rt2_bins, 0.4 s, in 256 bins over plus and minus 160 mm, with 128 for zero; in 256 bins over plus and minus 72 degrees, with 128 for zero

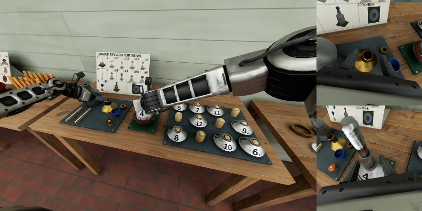R 507 187 115, 62 44 -64, 59 -81 1, 55. L 544 458 91, 67 -35 -65, -46 -89 1, 60. Camera 123 20 444, 75 18 -63, 23 -97 0

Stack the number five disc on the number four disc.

0 121 123 130 128 128 128 124 128 128 128 128 128 128 117
